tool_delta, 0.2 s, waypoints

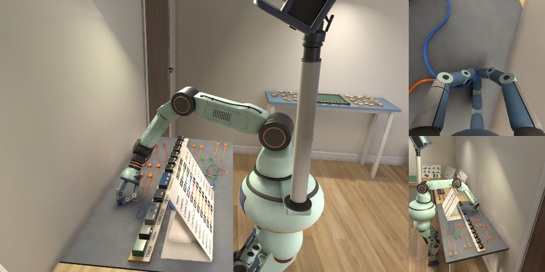R -336 825 1108, -29 72 -63, -95 -29 11, 8, tips 0 -12 146, 10 6 145, -10 7 145. Base. Camera 843, 2 41 91, 100 -4 0

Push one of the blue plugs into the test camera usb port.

R522508476500500500492t500504498i493496497m506495497 B500500500
